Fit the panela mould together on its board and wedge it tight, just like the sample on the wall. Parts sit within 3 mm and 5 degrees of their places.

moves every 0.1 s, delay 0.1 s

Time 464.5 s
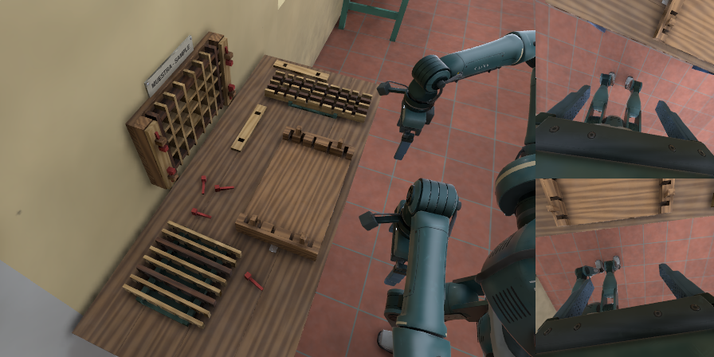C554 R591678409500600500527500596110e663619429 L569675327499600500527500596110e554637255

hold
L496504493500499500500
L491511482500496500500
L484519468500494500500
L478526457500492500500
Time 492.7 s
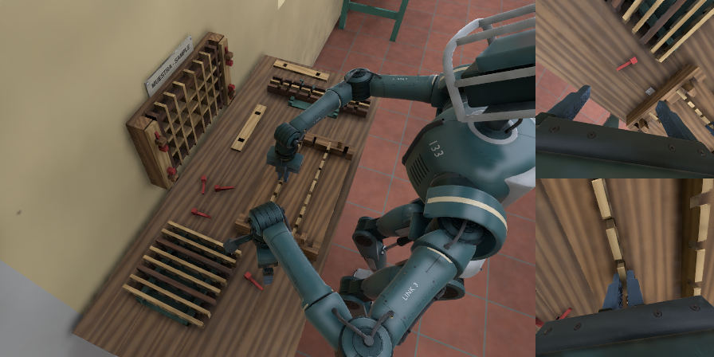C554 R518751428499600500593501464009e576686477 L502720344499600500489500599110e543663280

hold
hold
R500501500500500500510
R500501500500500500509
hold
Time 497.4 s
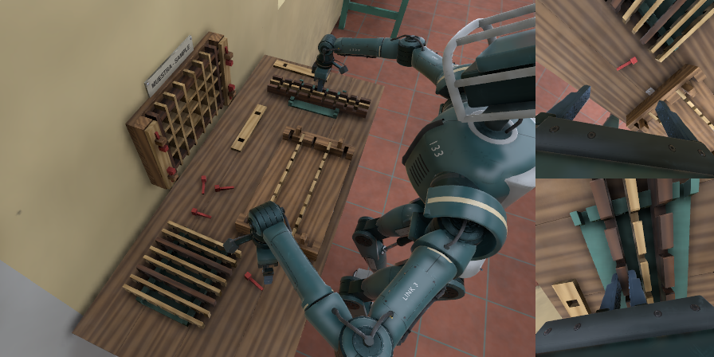C554 R559754547500600500465500406014e625681515 L502720344499600500489500599110e543663280

hold
hold
R500483500
R500465500
R499447498500499500500
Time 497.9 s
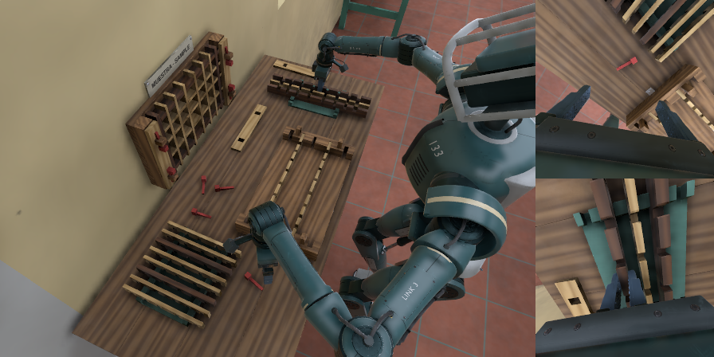C554 R559750547500600500465500406013e626680515 L502720344499600500489500599110e543663280

R500440492500497500500e511475506
R499447474500491500500
R499463454500485499500
R498481440500480499500
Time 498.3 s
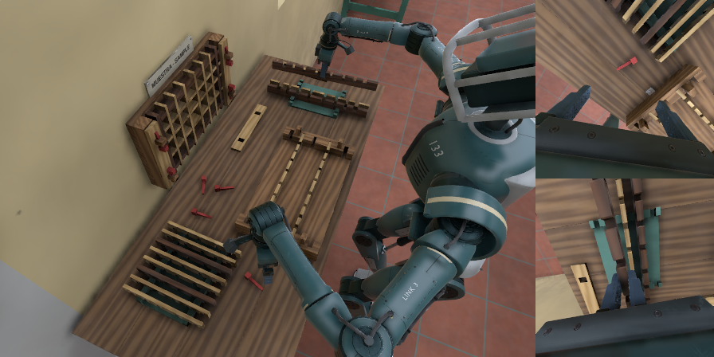C554 R559728540500600501474501404013e631671517 L502720344499600500489500599110e543664280

R498493434499478499500
R498500430499477499500
R498501429499477499500
R498500429499477500500
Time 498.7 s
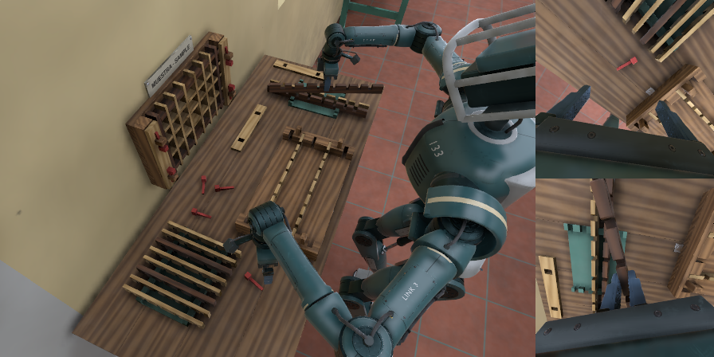C554 R558725513501600502505502400013e634670518 L502720344499600500489500599110e543664280

R498500430499477500500
R498501429499477499500
R498501430499477499500e468502493
R498500430500477499500e464503491
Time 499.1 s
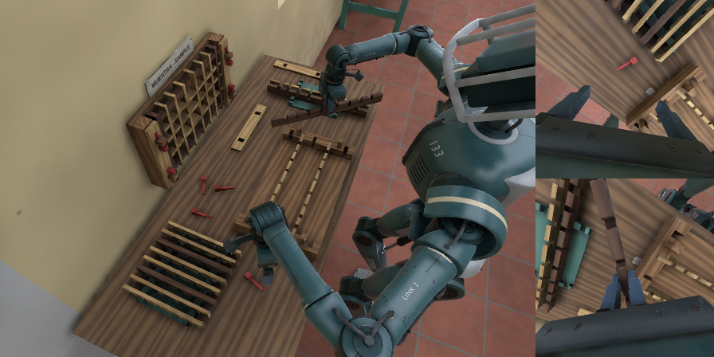C554 R558725484501600501536501407013e628672517 L502720344499600500489500599110e543664280

R498499430500477500500e458505486
R498500431500477500500
R498500431499477499500
R498500431499477499500
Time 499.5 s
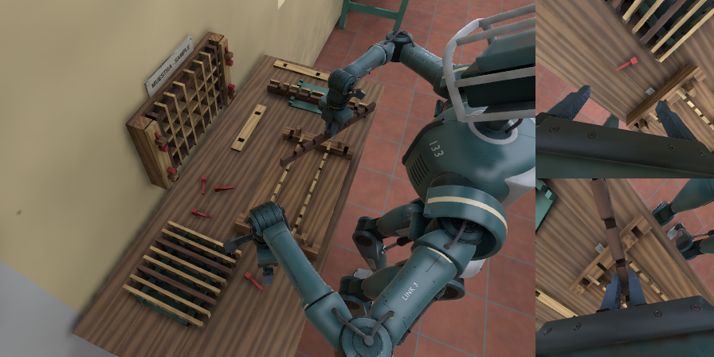C554 R557725455501600502565501424013e611674511 L502720344499600500489500599110e543663280

R498500431500477500500
R498501432500477500500
R498503434500478500500
R498513447500483500500
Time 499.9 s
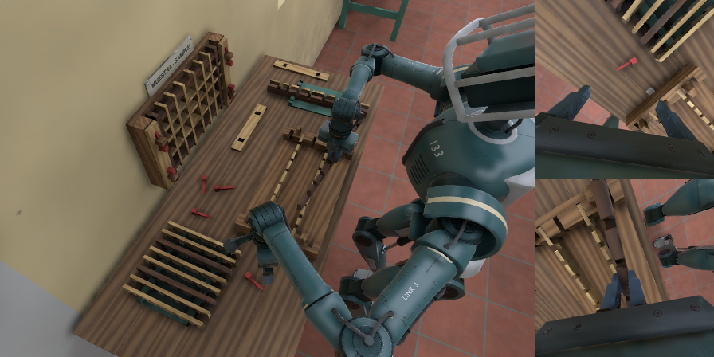C554 R557725427501600503586501450013e589677497 L502720344499600500489500599110e543663280

R499523463499488500500
R499531481499494500500
R500530493
R500520499
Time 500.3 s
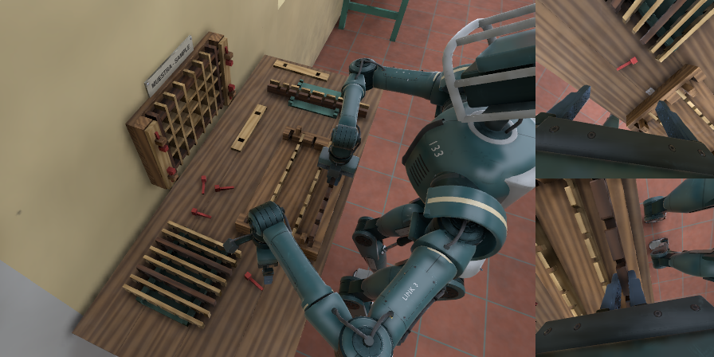C554 R557735413501600502593500463013e580682484 L502720344499600500489500599110e543663280

hold
hold
hold
R500503501
R500506501
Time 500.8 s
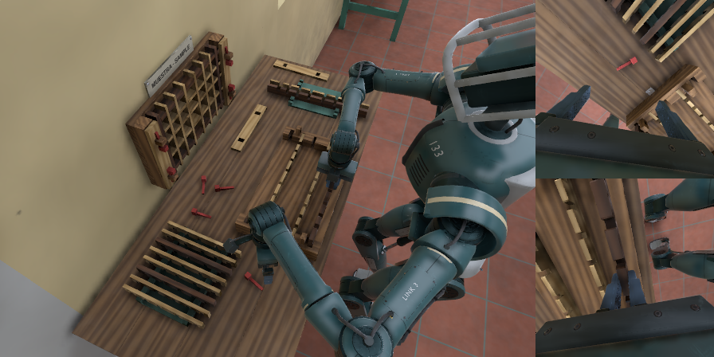C554 R557738413500600502593501463013e580685484 L502720344499600500489500599110e543663280

R500506501
R499503500
R500501500
R501502499500500500500
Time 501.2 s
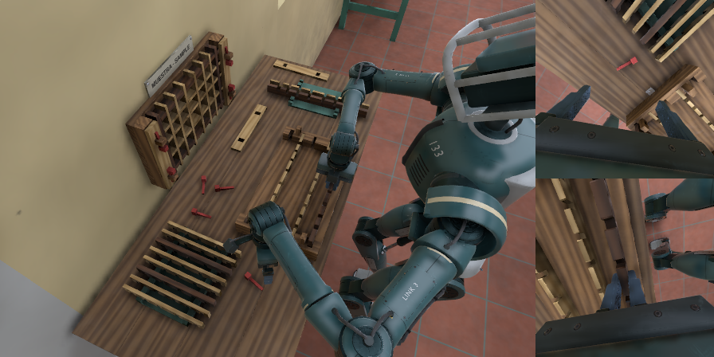C554 R556740413500600502593500463013e581686484 L502720344499600500489500599110e543663280

R500503498
R498503497
R498503497499500500500
R499503498498500501500
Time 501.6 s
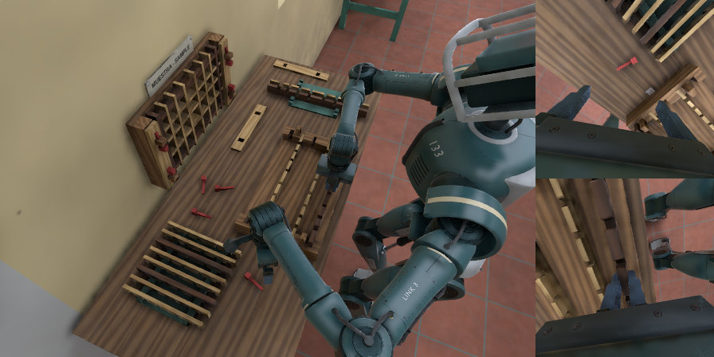C554 R556741412500600502593500463013e581686484 L502720344499600500489500599110e543663280

hold
R499500499
R500500499
hold
R500503499
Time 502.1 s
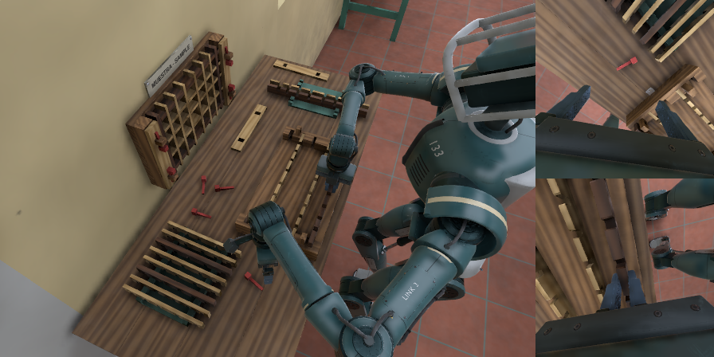C554 R556742412500600500593500463013e581687484 L502720344499600500489500599110e543663280

R500506500499500500500
R500510500
R500512500
R500512500
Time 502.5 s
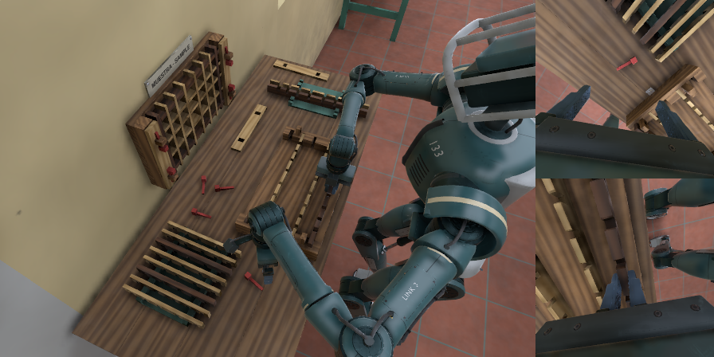C554 R556745412500600499593500463013e582688484 L502720344499600500489500599110e543663280

R500512500
R500509500
R500507500
hold
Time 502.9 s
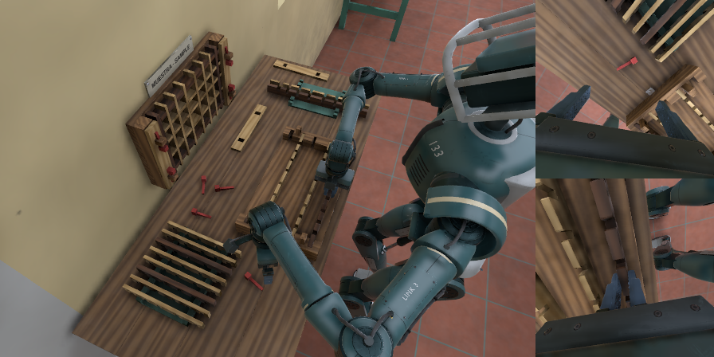C554 R556749412500600499593500463013e583690484 L502720344499600500489500599110e543663280

hold
hold
hold
R500501500500500500510
R500501500500500500509
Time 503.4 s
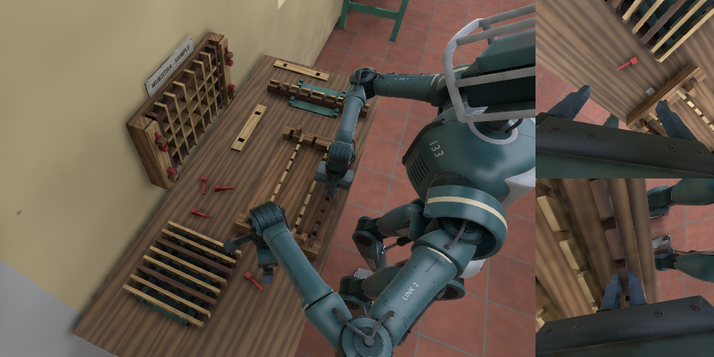C554 R556750412499600499593500463013e583691484 L502720344499600500489500599110e543663280

hold
hold
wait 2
R500484500
R500467504500501500500
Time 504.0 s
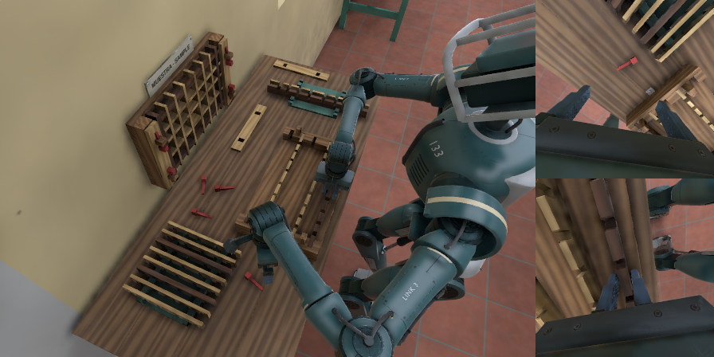C554 R556751412500600499593500463022e583691484 L502720344499600500489500599110e543663280

R500458519500507501500
R500461537500513500500
R500475554500519500500
R500490564500522499500
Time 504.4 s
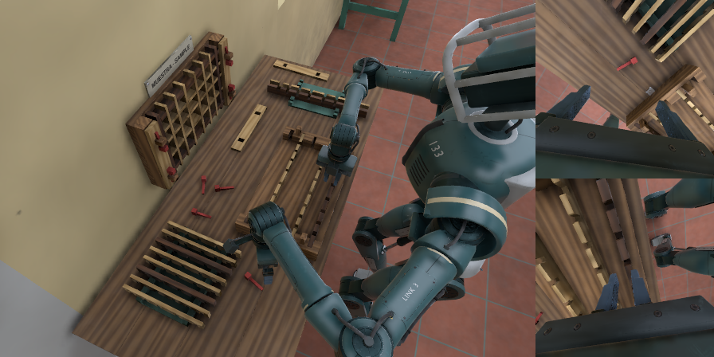C554 R556736420499600499589501455022e585683491 L502720344499600501489499599110e543663280

R502500568500524499500
R501501570500524500500
R501501569501524500500
R500500569501524500500
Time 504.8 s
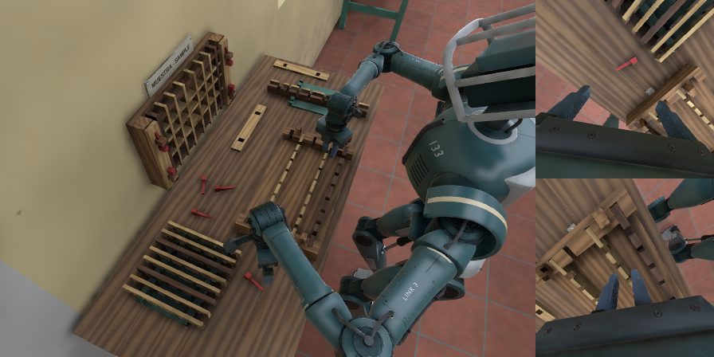C554 R556734447499600499570500428022e604680507 L502720344499600500489499599110e543663280

R500500568500524500500e541488518
R500500569500524500500
R501500569501524500500
R501501569501524500500
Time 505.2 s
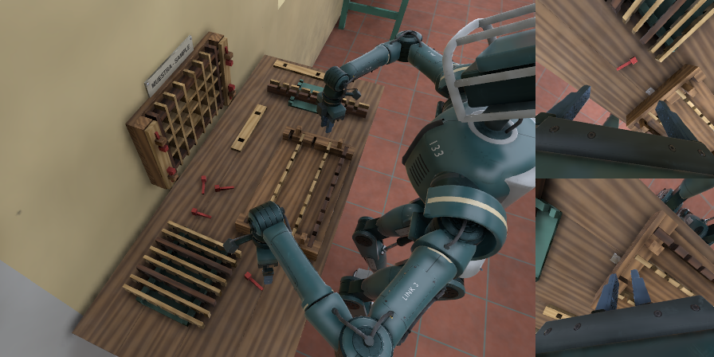C554 R556734476499600500541500409022e622676515 L502720344499600501489499599110e543663280

R501500569500524500500
R500500569500524500500
R500500568501524500500
R500501568501524500500
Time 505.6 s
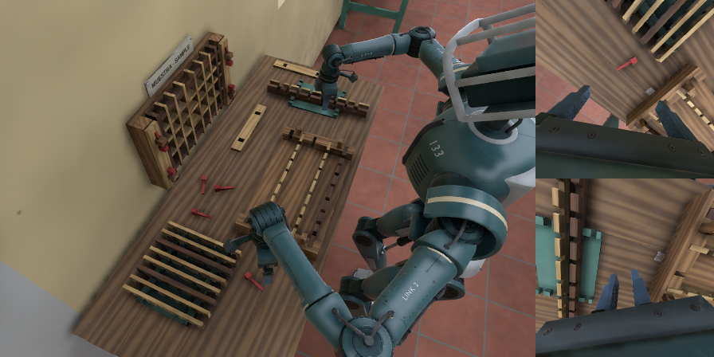C554 R556734505500600500507500400022e631674517 L502720344499600500489499599110e543663280

R500504567501524500500
R500509563501522500500
R500518546501516500500
R500524527500509500500
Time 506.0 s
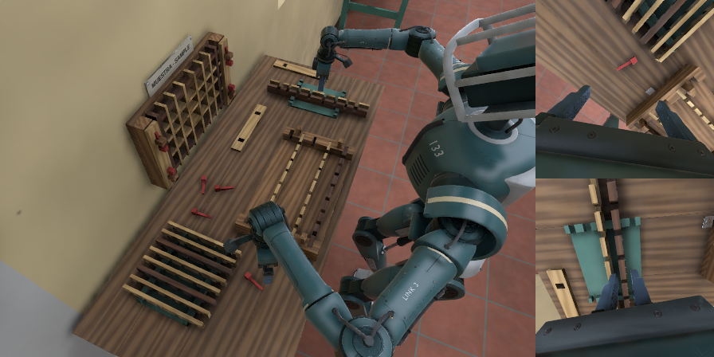C554 R556736533500600500474500404022e630674517 L502720344499600500489499599110e543663280

R500518511
R499507503501501500500
hold
hold
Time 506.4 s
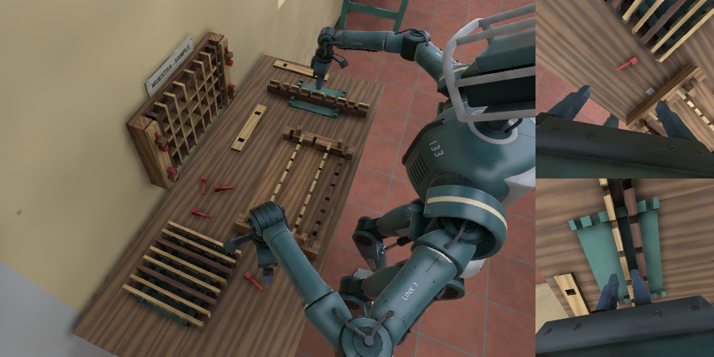C554 R556743540501600500465500406022e627676516 L502720344499600500489500599110e543663280

hold
hold
R500511500
R500523499
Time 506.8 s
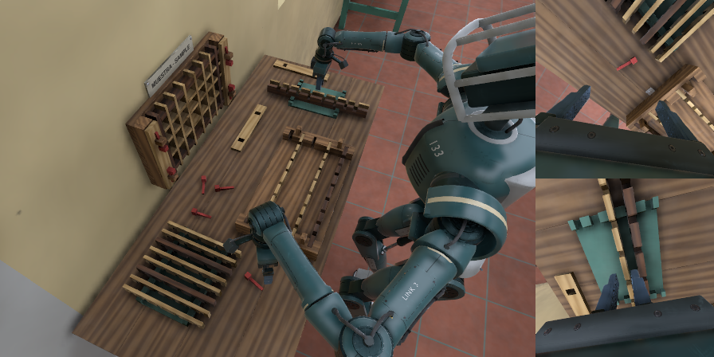C554 R556743540501600501465501406022e627676516 L502720344499600500489500599110e543663280

R500529499
R500526500
R500515500
R500506500
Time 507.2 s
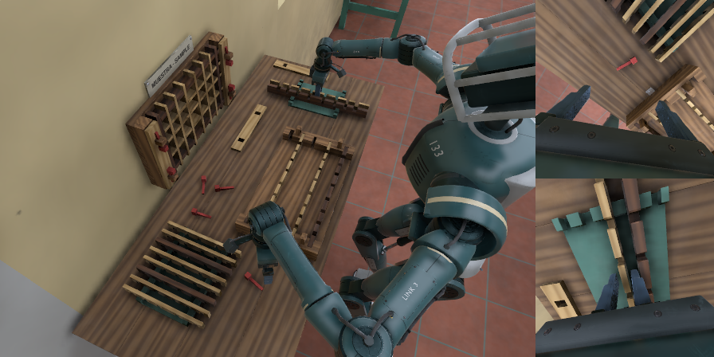C554 R556754540501600500465500406022e626680515 L502720344499600500489500599110e543663280

R500500500
R500500500500500500478
hold
hold
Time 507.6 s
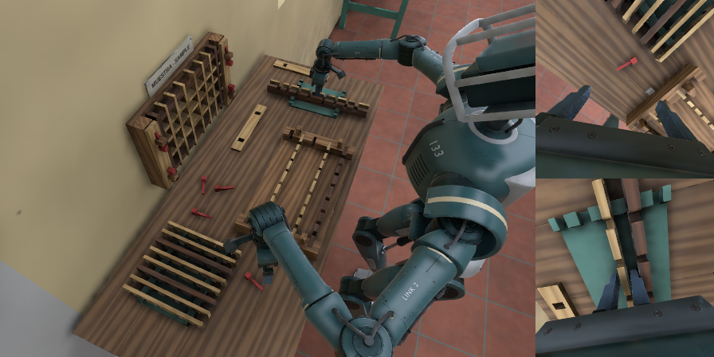C554 R556754539501600500465500406015e625681515 L502720344499600500489500599110e543663280

hold
hold
hold
R500484500e502490503
R500466500
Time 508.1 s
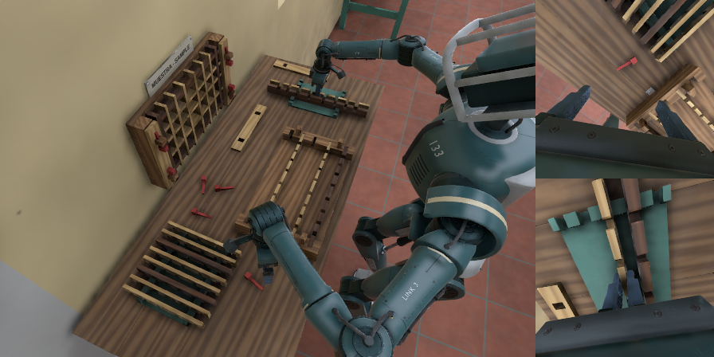C554 R556754539501600500465500406009e625681515 L502720344499600500489500599110e543663280

R499447498500499500500
R499440493500497500500
R494447476500491500500
R489462456499483500500
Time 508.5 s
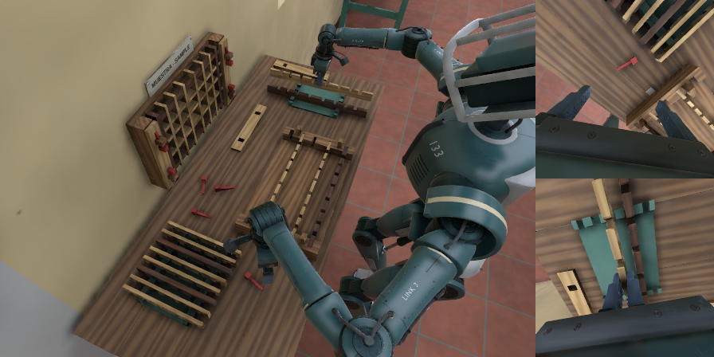C554 R556736539501600501467501406009e628673517 L502720344499600500489500599110e543663280

R485481442499478499500
R484493436500475499500
R484500432500474499500
R484500432499474499500
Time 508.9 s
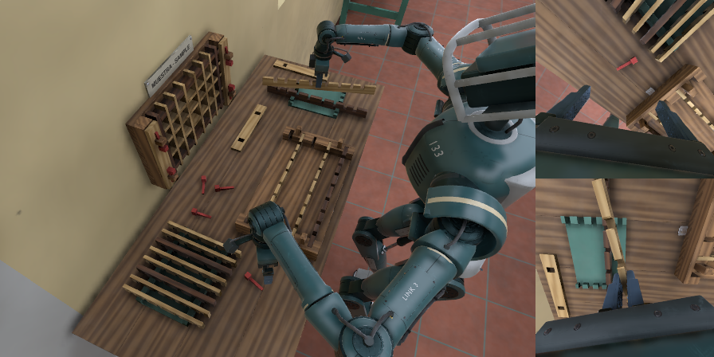C554 R551725517501600501495501400009e626671517 L502720344499600500489500599110e543664280

R483500432499474499500
R483500434500474499500e469500490
R484500434500475500500
R483499433499475500500
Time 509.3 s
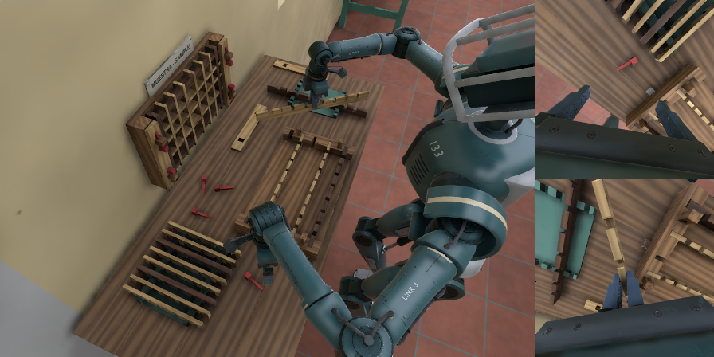C554 R544725489502600502532501405009e615672513 L502720344499600500489500599110e543663280

R484500433499475499500
R483500434500474499500
R483500434500474500500
R483499434500474500500
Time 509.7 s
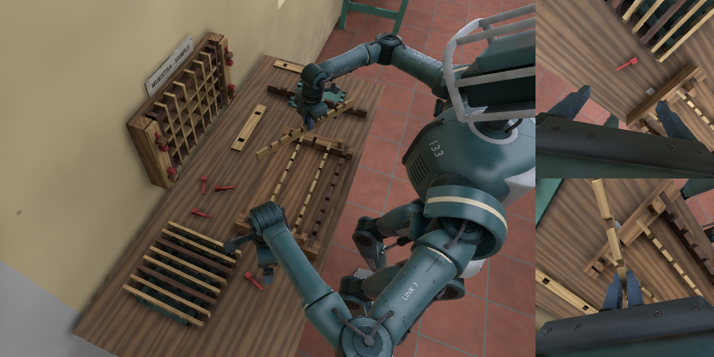C554 R538725461502600502564500423009e598674505 L502720344499600500489500599110e543663280

R484500434500475500500
R484503437500476500500
R488513450500481501500
R491524466500487501500
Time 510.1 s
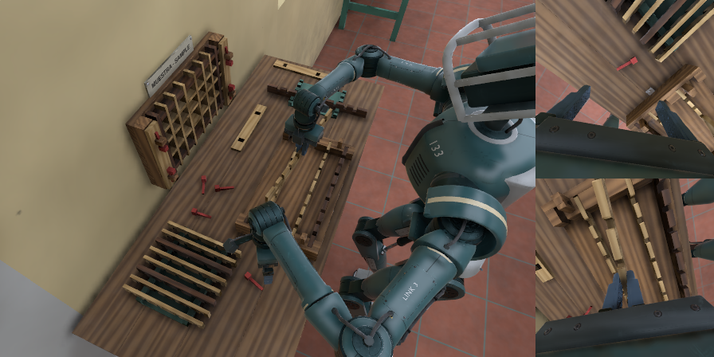C554 R531725434502600503588500452009e581674489 L502720344499600500489500599110e543663280

R496531482500493500500
R498531493
R500520499
hold
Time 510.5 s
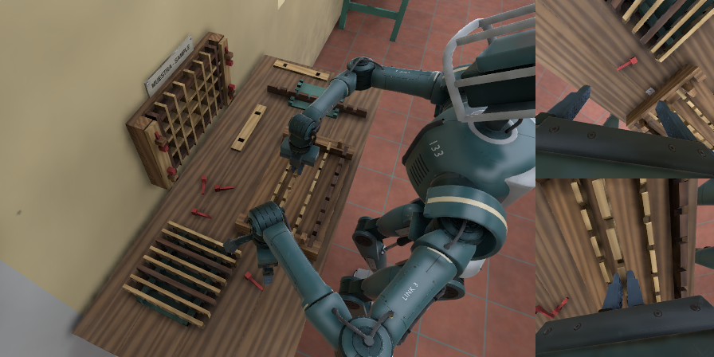C554 R529737424501600504593500464009e577679481 L502720344499600500489500599110e543663280

hold
hold
R500503500
R500506500
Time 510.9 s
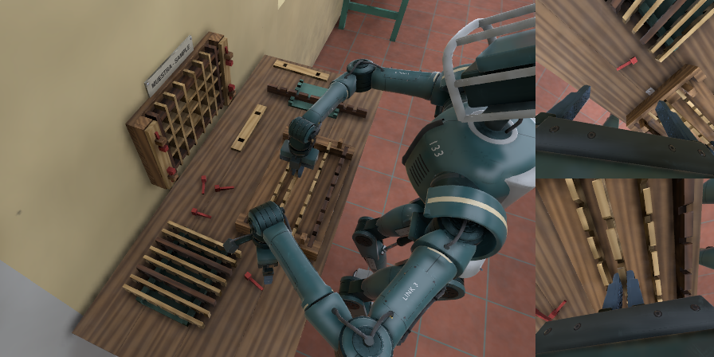C554 R529738424501600503593501463009e577680481 L502720344499600500489500599110e543663280

R499506500
R499503501
R500502500
R502502500500500500500
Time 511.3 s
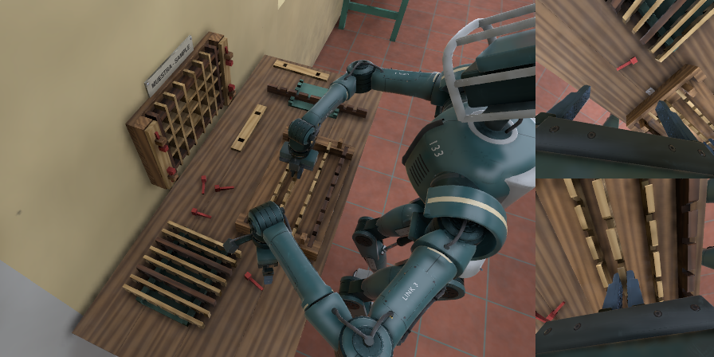C554 R528740424501600503593500464009e577681481 L502720344499600500489500599110e543663280

R501503498
R498504497
R498504497499500501500
R499503499498500501500
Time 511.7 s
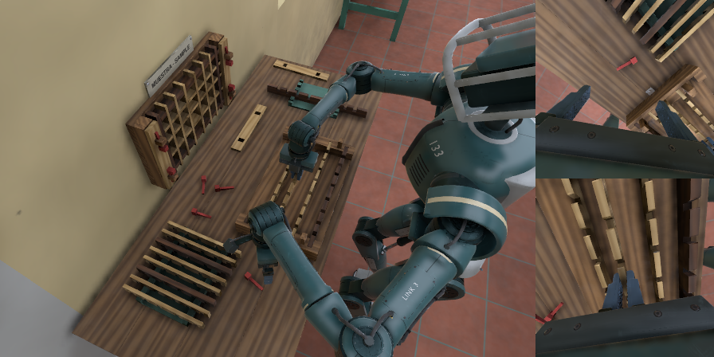C554 R528742423501600503593500464009e577682480 L502720344499600500489500599110e543663280

hold
R499500499
R500500499
hold
R500503499
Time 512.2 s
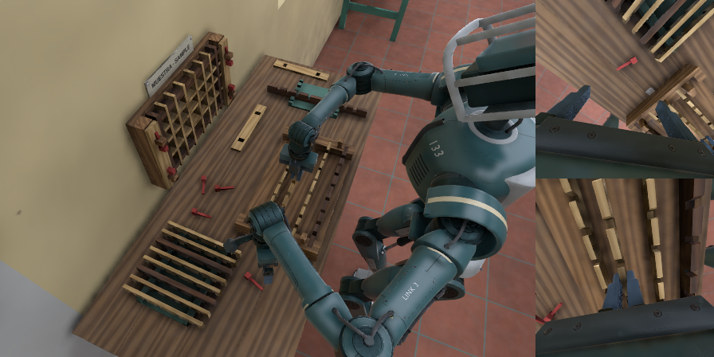C554 R528743423500600501593501463009e577683481 L502720344499600500489500599110e543663280

R500506500499500501500
R500510500
R500513500500500500500
R500513500
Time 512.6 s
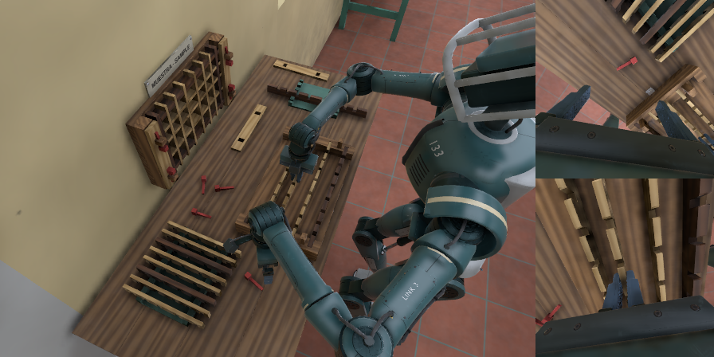C554 R528746423499600500593501463009e578684481 L502720344499600500489500599110e543663280

R500512500
R500509500
R500507500
R500504500
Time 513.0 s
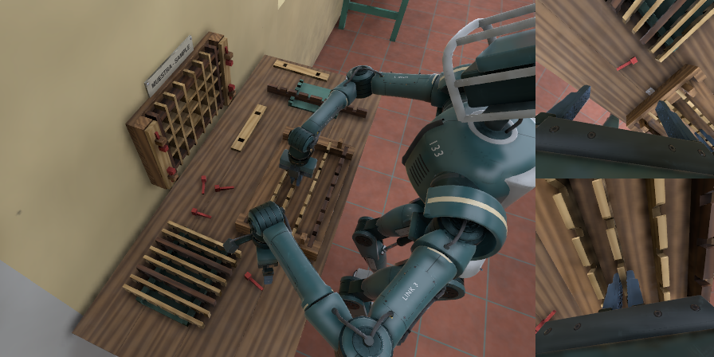C554 R528750423499600500593501464009e579686481 L502720344499600500489500599110e543663280

hold
hold
R500501500500500500510
R500501500500500500509
hold
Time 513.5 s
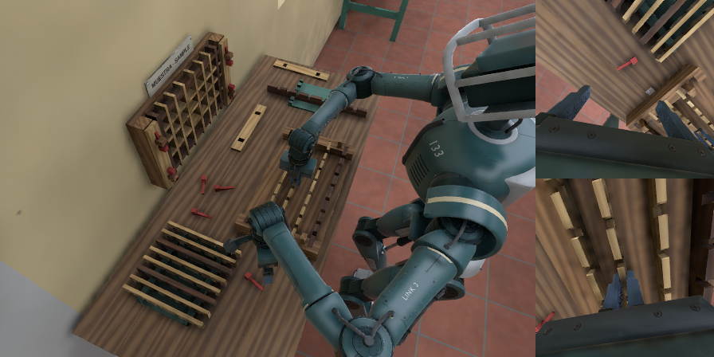C554 R528750423499600500593501464010e579686480 L502720344499600500489500599110e543663280

hold
hold
hold
R500484500
R501468504500501500500
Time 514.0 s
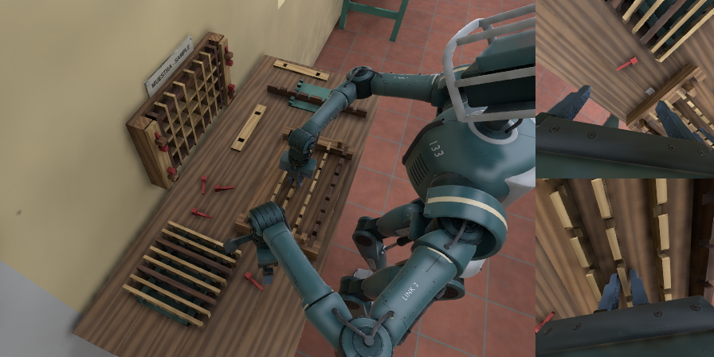C554 R529751423499600500593501464018e579687480 L502720344499600500489500599110e543663280

R504458518500507500500
R508461535500515500506
R512475552500521500500
R515490562500525499500
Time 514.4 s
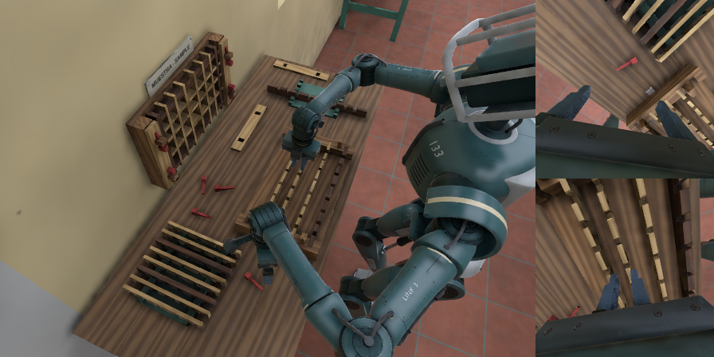C554 R531735433499600501587501451024e581680487 L502720344499600501489499599110e543663280

R516499565499527499500
R516501566500528500500
R516501565500527500500
R516500567500527499500
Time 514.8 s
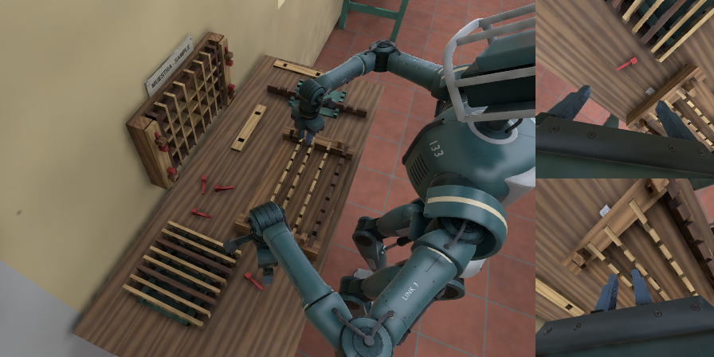C554 R537734461499600500562501421024e597678503 L502720344499600501489499599110e543663280

R516500566500527499500
R515500566501527500500
R515500566501527500500
R516500567500527500500
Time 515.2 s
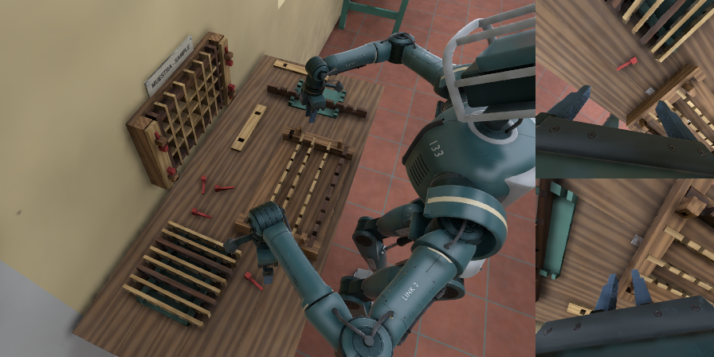C554 R543734488500600500527500404024e613676512 L502720344499600501489499599110e543663280

R516501566500527500500
R516501566501527500500
R515504564501527500500
R514509560500525500500
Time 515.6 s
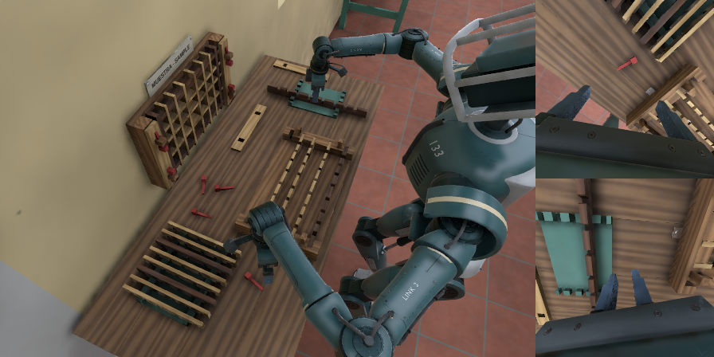C554 R549735516500600500488500401024e625675516 L502720344499600500489499599110e543663280

R511518545500518500500
R506523525501510500500
R502518510501504500500
hold
